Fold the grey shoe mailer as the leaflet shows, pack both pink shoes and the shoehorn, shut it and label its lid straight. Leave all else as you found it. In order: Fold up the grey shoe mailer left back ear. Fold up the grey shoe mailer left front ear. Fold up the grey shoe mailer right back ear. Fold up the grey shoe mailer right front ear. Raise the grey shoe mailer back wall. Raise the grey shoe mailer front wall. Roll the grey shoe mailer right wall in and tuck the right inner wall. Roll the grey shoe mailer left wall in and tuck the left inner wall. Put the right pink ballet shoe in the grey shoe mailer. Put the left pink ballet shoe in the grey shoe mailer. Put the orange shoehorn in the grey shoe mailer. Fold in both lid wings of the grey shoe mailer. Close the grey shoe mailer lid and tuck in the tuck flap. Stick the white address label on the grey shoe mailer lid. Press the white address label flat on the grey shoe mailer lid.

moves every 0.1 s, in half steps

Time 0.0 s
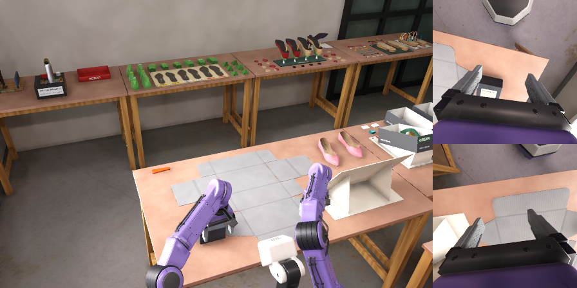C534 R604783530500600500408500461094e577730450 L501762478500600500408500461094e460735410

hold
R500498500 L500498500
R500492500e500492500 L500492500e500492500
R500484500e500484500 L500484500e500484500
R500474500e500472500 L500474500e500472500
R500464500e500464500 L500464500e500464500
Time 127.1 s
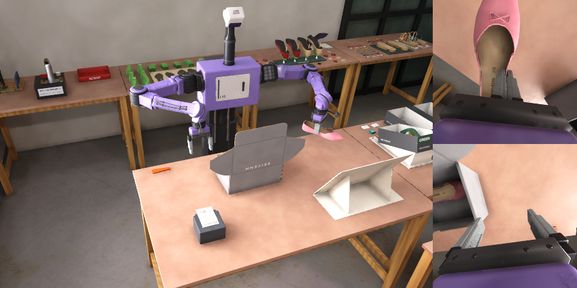C534 R480765620506598483406500465094e399708663 L643777686500600500445500416005e643718769

L350484432500454500500
L350484435500452500500
L351484434500452500500
L351484434498452501500
L350484432499452503500e496426344
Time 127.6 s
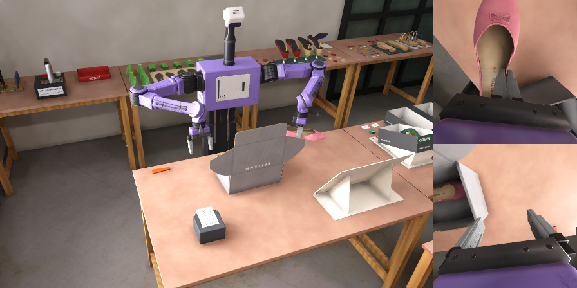C534 R480765620506598483406500465094e399708663 L614774672501600500475501403005e649704746

L349484433499452503500
L348486432499454503500
L349490431498458501500
L354496427498464501500
L357502425499468503500
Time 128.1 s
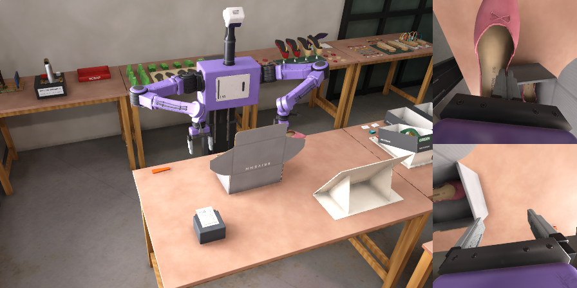C534 R480765620506598483406500465094e399708663 L585772658501600500506500400005e642694714

L361504423499472503500
L361506423499472503500
L361508423498474501500
L361508423498474501500
L362508422498474501500
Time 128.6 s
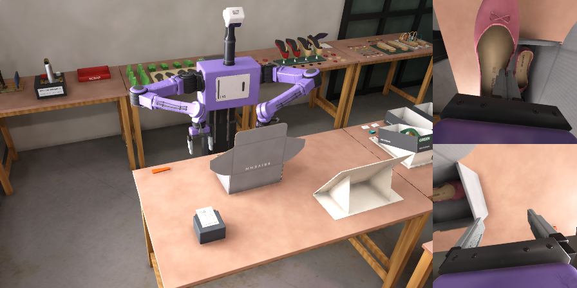C534 R480765620506598483406500465094e399708663 L558773642501600500525500403005e624695688

L370506426499474503500
L404504447
L442502472501490502500
hold
hold
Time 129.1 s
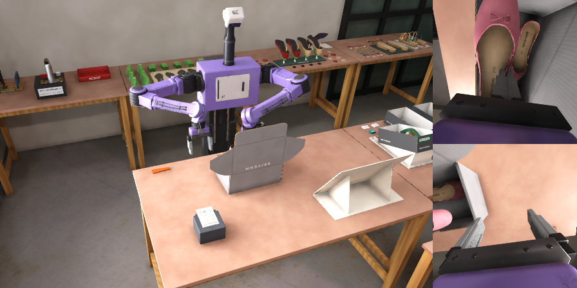C534 R479765619507598483406500465094e399708663 L541774632500600500536500407005e608698677

hold
hold
L478528486500504500500
L462558473500508500500
L463590474500508500500
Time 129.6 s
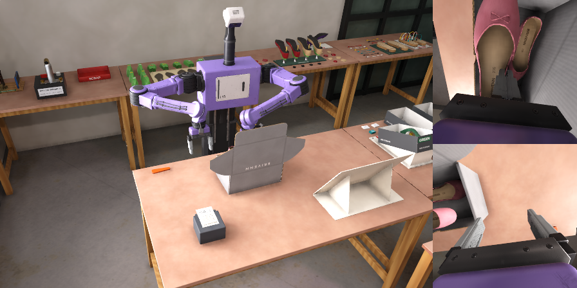C534 R480765620506598483406500465094e399708663 L539776631500600500535501406005e605700675

L477608484
L491616497
L498616504
L500608507
L498596508
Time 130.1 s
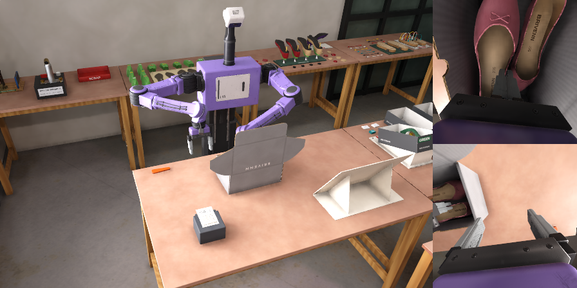C534 R480765620506598483406500465094e399708663 L535799629500600500533500405005e599713672

L499578506
L499560503
L499536503
hold
L500504500
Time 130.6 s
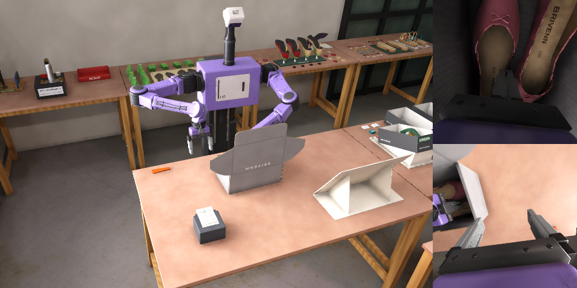C534 R480765620506598483406500465094e399708663 L535811629500600500533500406005e597720672

hold
L500502500
hold
L500500500
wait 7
R475510502500476500500 L500500500500500500510
R450520508499452498500 L500496500
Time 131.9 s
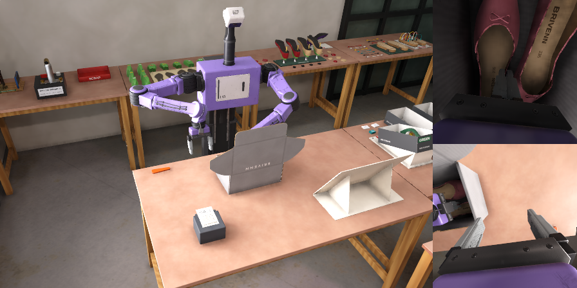C534 R479765620507598483407500463094e399709663 L535811629500600500533500406012e597720672

R427530510498432497500 L501472497
R420532513498424497500 L501442497
R419534512499422496500 L502414496
R420534513499422496500 L508396497
R420534513499422496500 L512376497
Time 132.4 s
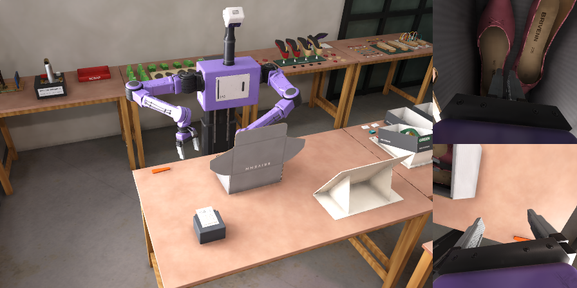C534 R465771622516598488432501426094e390710681 L535802629500600500533500405015e600713672

R419534512498422497500 L521364498500502500508
R417532513498422497500 L541376518500510500500
R417532513498422497500 L567402539500518500516
R418532514498422497500 L595434561502526499500
R418532514498422497500 L612458576502532499511
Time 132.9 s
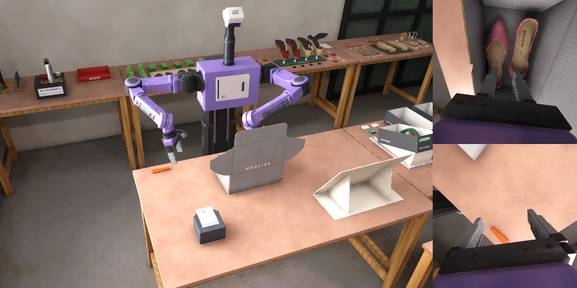C534 R447778624523597498485501401094e387710693 L544777633500600499525499403035e612699678

R418532514498424497500e496490522 L623472586502538499500
R420532513498426497500 L625476589503540501512
R437524511499444498500 L627478591503540501500
R461516507499464498500 L627478591502540499512
R482506502500482500500 L627478591502538499500
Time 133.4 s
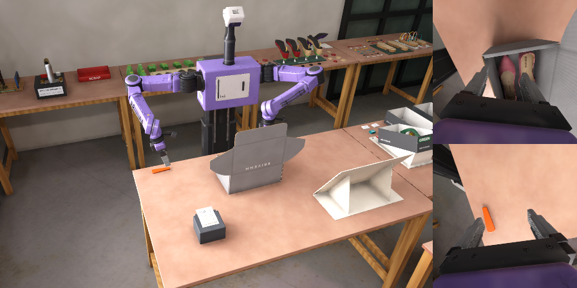C534 R433784627524597508530500405094e387709696 L569772650500600499499499400070e634693699

L628478592502538499512
L627478591502538499500
L627478591502540499512
L625478592502540499500
L617480587502538499500
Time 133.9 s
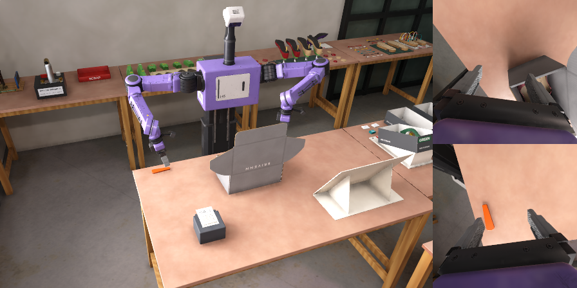C534 R432784626524597509533500406094e387709696 L592767666500600499475499403094e647695731

L583488565503528501500
L546494536
hold
R499502498
hold
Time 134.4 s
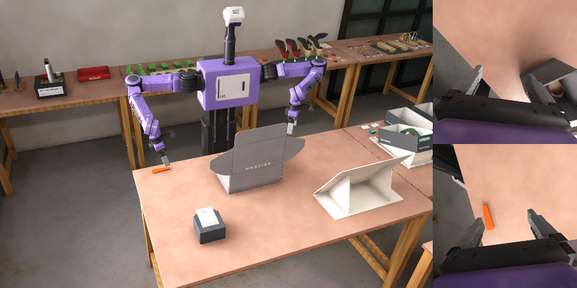C534 R432784626524597508533500406094e387709696 L605765676499600500461500408094e649702747

hold
B496500501
B483500503
L499500503 B467500507
L497498509499500498500 B455500509
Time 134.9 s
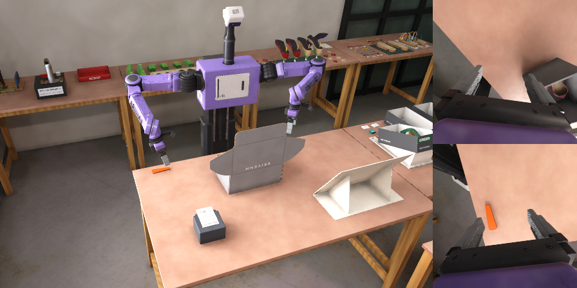C534 R432785631523597509533501406094e385709701 L604766681499600501462501408094e647702754

B453500510
B460500508
B476500506
L504504488
hold
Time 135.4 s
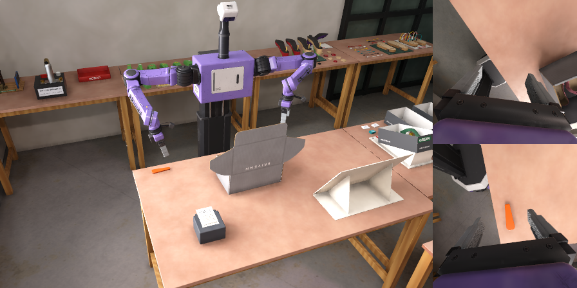C534 R429784647524597509536500407094e381709714 L600765702500600500464500407094e641702773

hold
hold
hold
hold
hold
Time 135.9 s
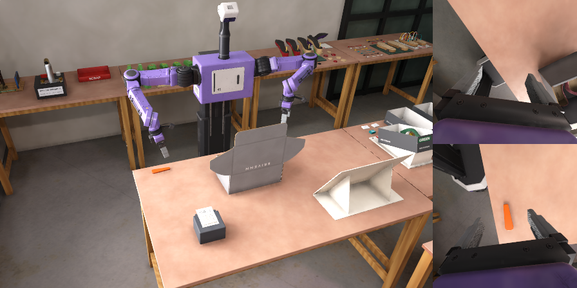C534 R429784646523597509536500407094e381709713 L600765700500600500464500407094e642702772

hold
hold
hold
hold
R485538496496500512482
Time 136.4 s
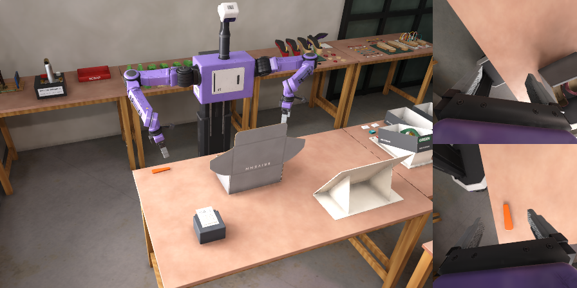C534 R429784646523597509536500407094e381709713 L600765700500600500464500407094e642702772

R472576490491502523463
R461608488488502532500
R458614488486504536494
R464600490489502529500
R474582494490502521500
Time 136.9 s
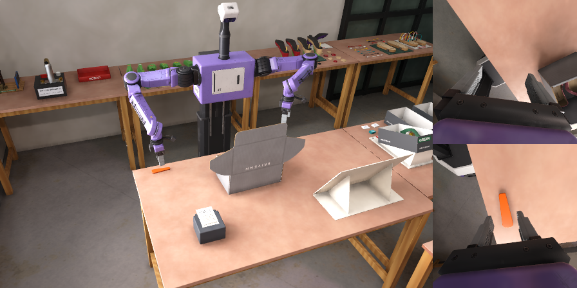C534 R422802643505600502534501406051e382710707 L600765700500600500464500407094e642702772

R485562496
R493550500
R498542501
R498538501
R500526500
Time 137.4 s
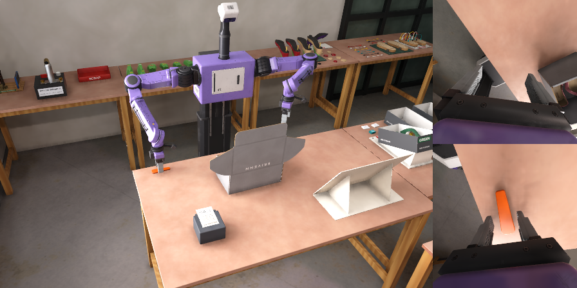C534 R420812643500600500534500406051e384711702 L600765700500600500464500407094e642702772

hold
hold
hold
R502500499500500500471
hold
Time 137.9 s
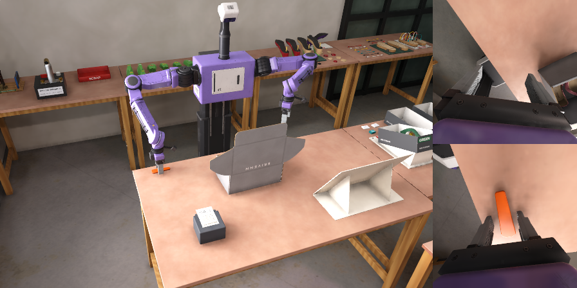C534 R420815643500600500534500406043e384712701 L600765700500600500464500407094e642702772

hold
R500500500
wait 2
R500462500500500500490 L486494458497518495500
R504424499 L472490415490534490500
R520394494500498500500 L457484379487550485500
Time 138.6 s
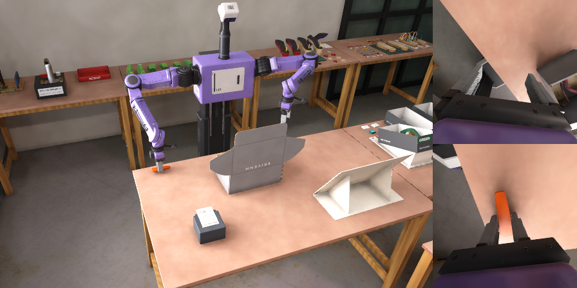C534 R421812643500600500534500406029e383711704 L600765697501600499460500408094e642698766

R543392488501496502500 L449484368486554483500
R576398477501494502500 L447482364484556484500
R605406473501492502500 L447482362484556484500
R625410466500490500500 L450482362484556484500
R632414466500488500500 L452482368485554486500
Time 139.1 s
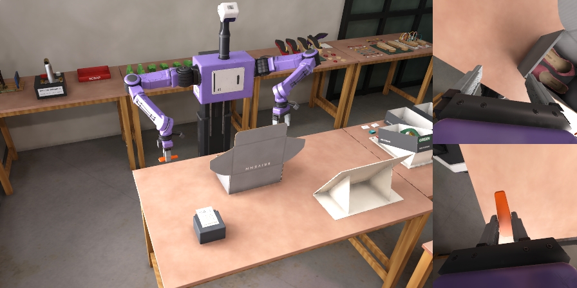C534 R436790639499600500538500407029e384710700 L589761669511598487427499432094e634685739

R636422466502488499500 L464486404488540489500
R640430468502488499500 L477492445
R645440472500488500500e567496392 Le490498485
R651450477500488500500
R657458478499488498500
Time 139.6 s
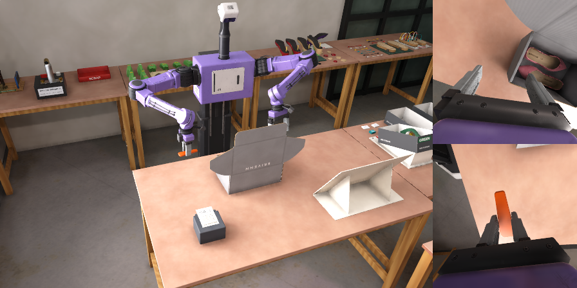C534 R464776632499600500545501411029e396709679 L584759656513597480416500445094e628683730

R656464477499488498500
R651470477499488498500
R646476483499488498500
R639484488499490498500e610500430
R633492492499490498500e608504442
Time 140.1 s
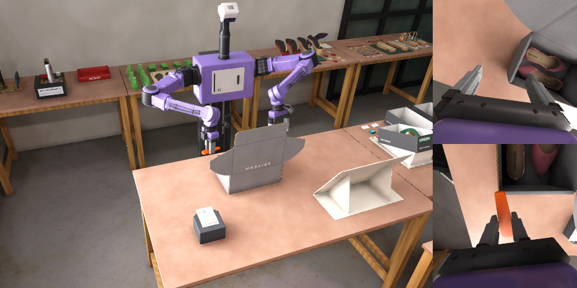C534 R491771629499600500552500414029e417708661 L584759656513597480416500445094e629683730

R629498495499490498500e609506450
R625500495499490498500e610504459
R625500495499490498500e613504467
R619500497499492498500e610504477
R587500497e579504485
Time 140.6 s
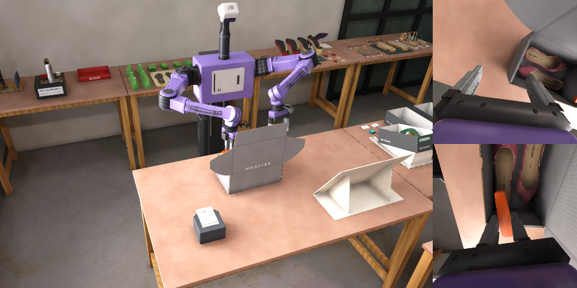C534 R519770628499600500558500418029e440709653 L584759656513597480416500445094e629683730

R548500499
hold
hold
hold
hold
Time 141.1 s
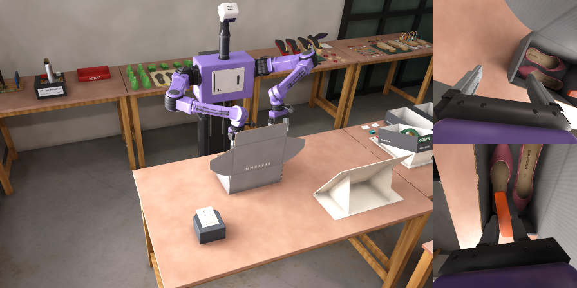C534 R525770627500600500559500419029e445709652 L584759656513597480416500445094e629684730

R533522502501482502500
R564544502501466502500
R590562504500452500500
R594570504500452500500
R573580504499464498500
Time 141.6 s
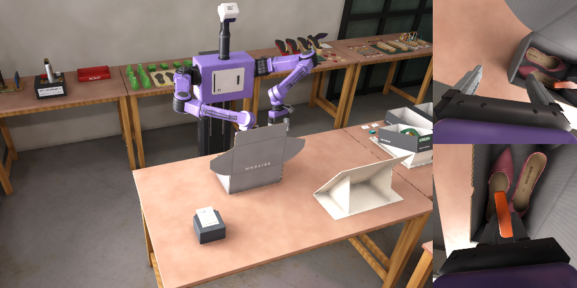C534 R537778628499600500574501433029e458712652 L585759656513597480416500445094e629684730

R545594506
R519604504
R507608503
R504594502
R503576501
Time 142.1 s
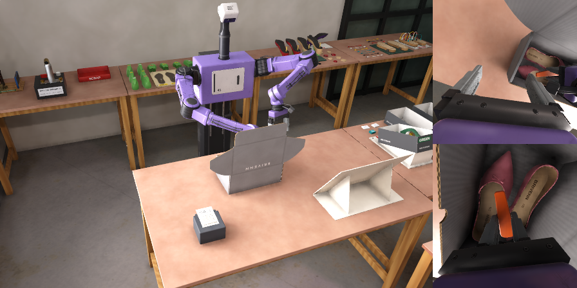C534 R543796629500600500580501440029e466722654 L584759656513597480416500445094e629684730

R501556502
R501542502e507530510
R498526501
hold
hold
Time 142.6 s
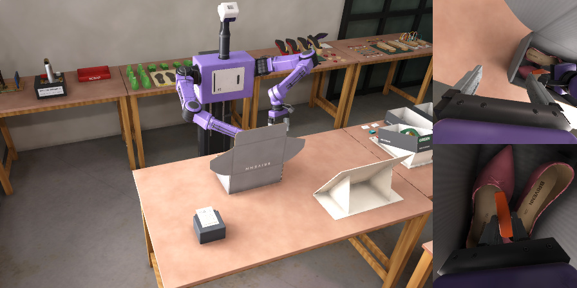C534 R543806629500600500580500440029e467727655 L584759656513597479416500445094e629683730

R499506498
hold
hold
R500500500
hold
hold
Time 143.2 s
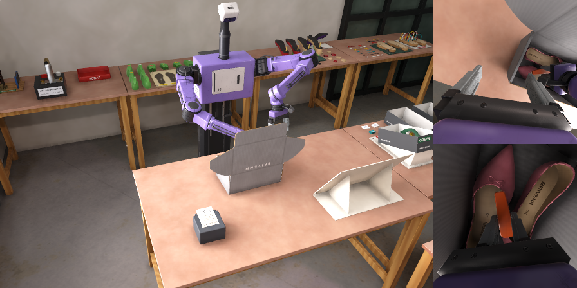C534 R543806629500600500580500440029e467727655 L584759656513597480416500445094e629683730

hold
hold
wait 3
R500500500500500500514
hold
hold
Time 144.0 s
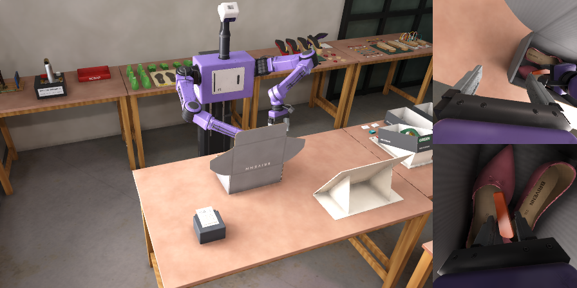C534 R543806629500600500580500440043e467727655 L584759656513597480416500445094e629683730

hold
R500494500
R499470498
R499444498
R492416498
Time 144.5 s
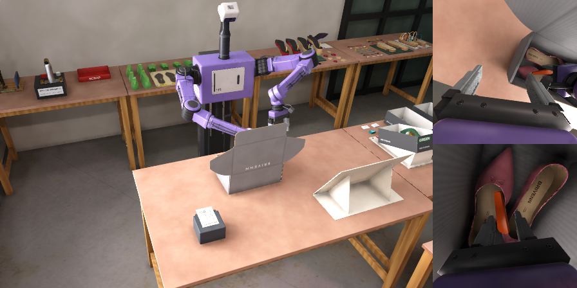C534 R543801629500600500580500440043e466725655 L585759656513597480416500445094e629683730

R481400501
R462384501
R445372501
R435364500
R433372502e427436496
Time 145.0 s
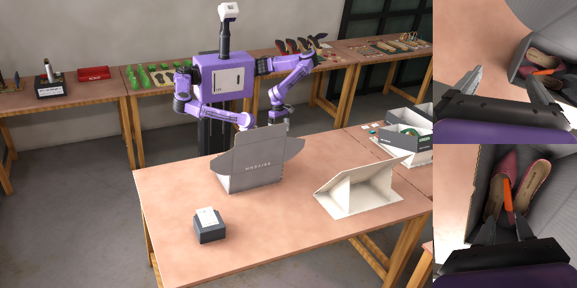C534 R534777629500600499580499440043e456712652 L584759656513597480416500445094e629683730

R452408501
hold
R491484501
hold
hold
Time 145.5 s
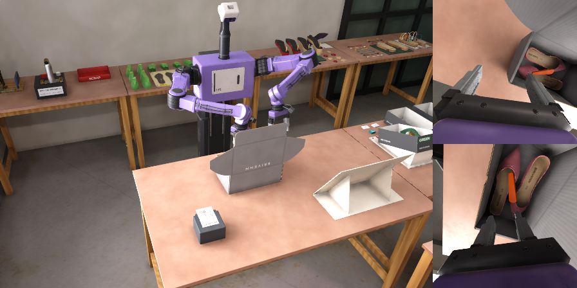C534 R530768629500600500580500440043e449707652 L585759656513597480416500445094e629683730

R493496497500502500497 L500498500500504500490
R467482484502522496497 L508490494503524501500
R439464467503546493497 L517482489503548501490
R414452452505566489500 L525476483503566501500
R403446445505574489500 L525472483504574499490
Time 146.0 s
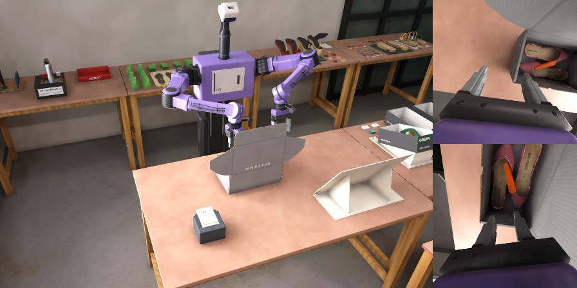C534 R521763624504600501563498422039e442706652 L587757654508597478405500468064e630683732

R400446445507576488500 L527472482504576499500
R400444445504576488496 L527470482504578499489
R400444445504576488500 L527472482504578499500
R401444444505576489500 L527472482503578501490
R404446440507572488500 L528472484504578499500
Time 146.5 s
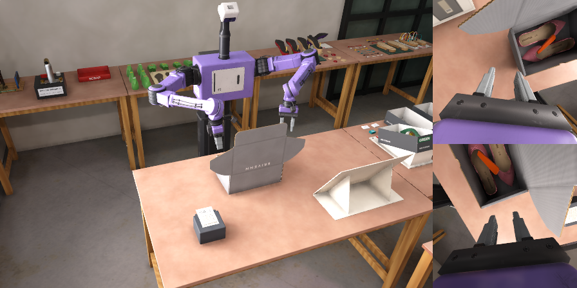C534 R500751612513599500514498401035e424704657 L592751651497598480402501521043e632683735

R413450436507560488500e457496522 L528470484504578499490
R447462418507520488500e505496497 L529470485504578499500
R483476400508478490497 L530472480504576502500
R513486390508448490500 L535478459503572505500
R524494392508438490500 L544488436501568509500
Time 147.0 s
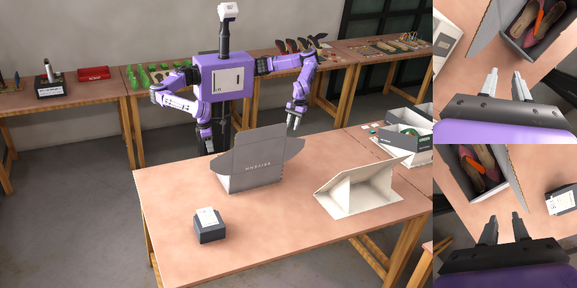C534 R492745597520598505508503400032e427702657 L598746648488598487423499563033e631683734

R524496407506442491500 L552492412498568511500
R517496426504454492500 L557492399496570512500
R514502452501468494500 L550498403496564512500
R510512476 L537510422497552509500
R511528495 L516526448497534507500
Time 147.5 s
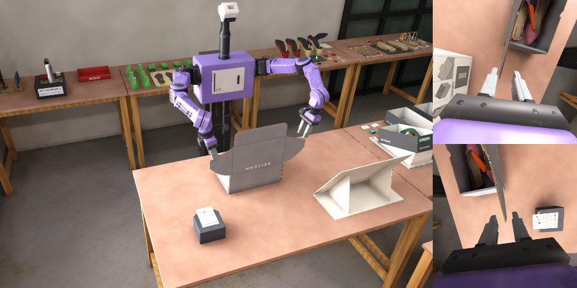C534 R496745582522596515538505408032e451700652 L608746628475597495460495592033e621688717

R511540505 L501540473
R511548509 L491548487498508501500
R511552509 L487552495
R510544508 L491544497
R508528504
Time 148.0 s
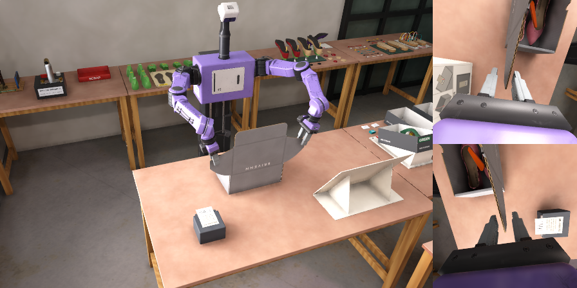C534 R498755584522597514538505408032e450704652 L607755626473596496466495594033e617693711

R504514502500500500468 L497512499500500500467
hold
R500500500
hold
hold
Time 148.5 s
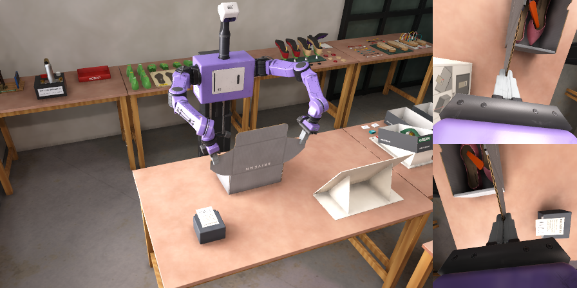C534 R499756584522597514538505408006e450705652 L607755626473596496466495594002e618694711

hold
hold
R495500513498516501500 L493504512498486497500
R490498528496534501500 L488502525498470497500
R488498547496554501500 L478502539497450495500
R489498558494566499500 L471502546498436497500
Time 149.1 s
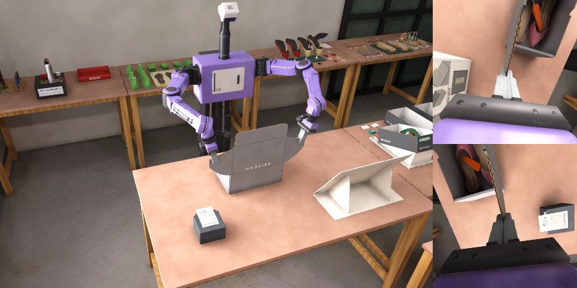C534 R497756587523597509525503403006e440706653 L606755629475597491454497589002e622692717

R494498562497574499500 L463502549498426497500
R502498564497578499500e414522529 L456502546501422497500e529486543
R510498565499580498500 L450502544499418498500e524480546
R519500567496580498500 L445502540499418498500
R525500563497580499500 L441502535497420499500
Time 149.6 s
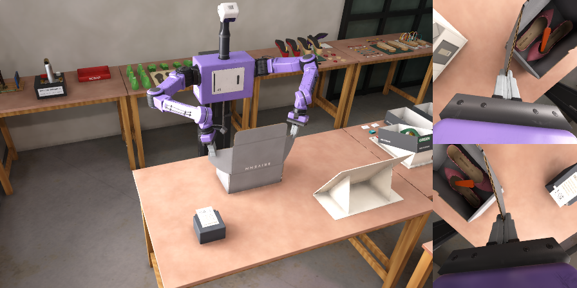C534 R497755600524597493472500404006e421709659 L597755638486597479415499553002e629688728

R531500561499580498500 L439502527498420501500
R538500556499582498500e495512503 L437502521498420501500e494486499
R540504552496580498500 L435504515497420499500e475474478
R544506547496578498500 L435504508497422499500
R546506544495576496500 L435504503496424501500
